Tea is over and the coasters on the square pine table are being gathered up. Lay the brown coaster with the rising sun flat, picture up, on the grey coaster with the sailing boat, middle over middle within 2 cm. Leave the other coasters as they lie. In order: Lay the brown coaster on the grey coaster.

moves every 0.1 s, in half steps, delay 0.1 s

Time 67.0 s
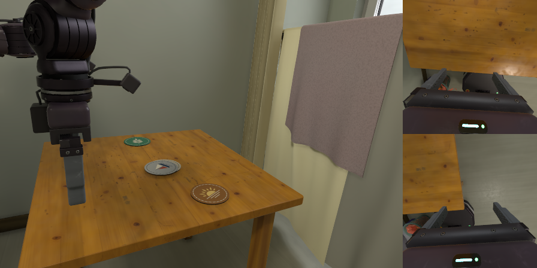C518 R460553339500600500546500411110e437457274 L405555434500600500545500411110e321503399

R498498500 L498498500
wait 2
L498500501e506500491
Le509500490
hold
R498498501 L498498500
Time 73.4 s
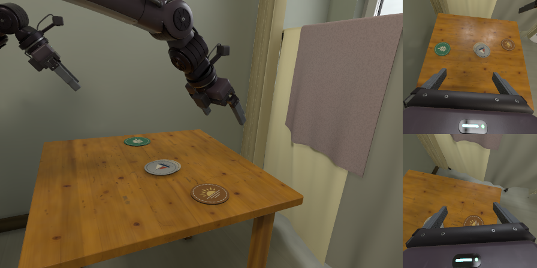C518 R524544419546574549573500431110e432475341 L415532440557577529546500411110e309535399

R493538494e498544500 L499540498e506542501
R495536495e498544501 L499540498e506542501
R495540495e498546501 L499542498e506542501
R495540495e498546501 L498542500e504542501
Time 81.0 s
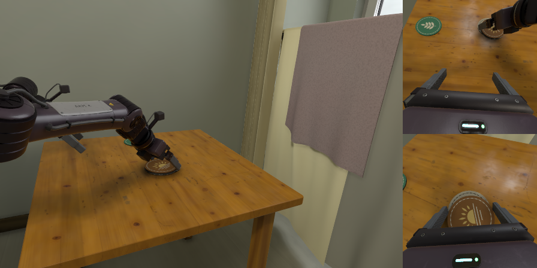C518 R481594450539574555582500442107e430532340 L415577440557577529546500411110e311582399

hold
R499498498500500500510
hold
R500490498
R502474500e501484506
R500452498e509476498
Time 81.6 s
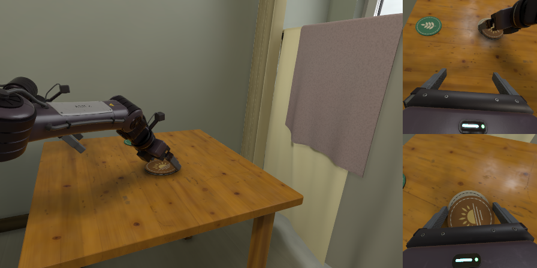C518 R481593450539574555582500442109e430531340 L415577440557577529546500411110e311582399

R495434495e515476491
R490424483e524474479
R480420471
R473424458
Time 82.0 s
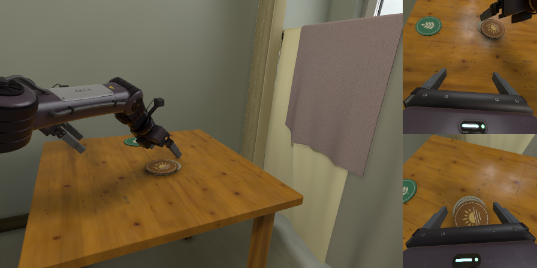C518 R480580449539574555582500442110e434526337 L415577440557577529546500411110e311582399

R467434451
R467450449
R472466456
R479480470
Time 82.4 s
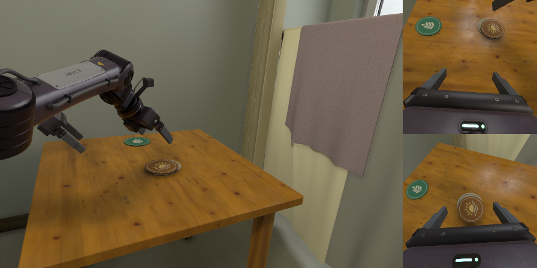C518 R473566440539574555582500442110e440525326 L415577440557577529546500411110e311582399

R489492485
hold
hold
hold
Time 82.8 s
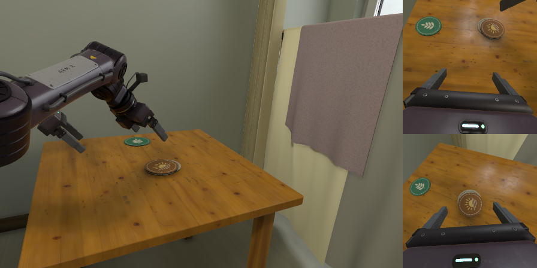C518 R471564436539574555582500442110e441525323 L415577440557577529546500411110e311582399

hold
hold
hold
hold
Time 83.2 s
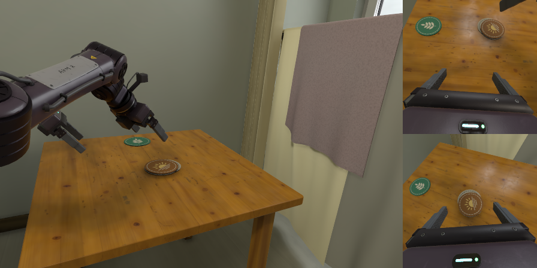C518 R471564436539574555582500442110e441525323 L415577440557577529546500411110e311582399

hold
hold
hold
hold
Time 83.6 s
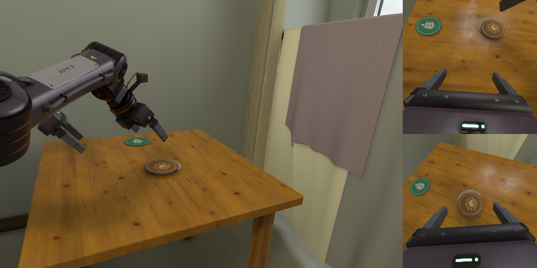C518 R471564436539574555582500442110e441525323 L415577440557577529546500411110e311582399

done
